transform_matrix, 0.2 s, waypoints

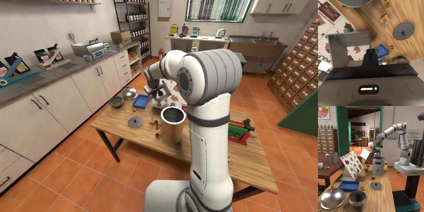R 620 198 275, 39 0 -92, -52 82 -23, 3. Base. Camera 8 152 719, 75 2 -66, 2 -100 0
matrix: -0.760 -0.518 0.392 0.620 -0.565 0.825 -0.005 0.198 -0.321 -0.225 -0.920 0.275; gripper: 0.003
base: 0.000 0.000 0.000

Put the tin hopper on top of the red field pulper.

matrix: -0.889 -0.224 0.398 0.622 -0.239 0.971 0.013 0.141 -0.390 -0.084 -0.917 0.301; gripper: 0.000
